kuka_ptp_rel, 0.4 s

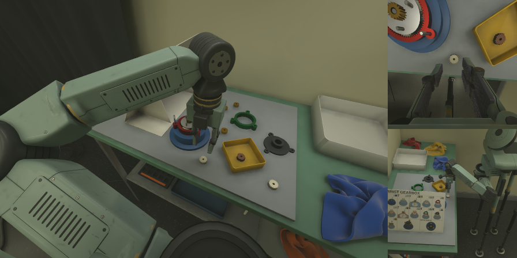R joints -87 107 60 129 58 101 -47, 523 88 108, 1 1 -100, -6 -100 -1, 38. Torso joints 576. Base. Head 18 45. Camera 233 25 458, 67 22 -71, 31 -95 0

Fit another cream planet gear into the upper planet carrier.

PTP_REL {A1 -0.44, A2 -1.83, A3 2.74, A4 3.07, A5 2.75, A6 -2.17, A7 -0.31}
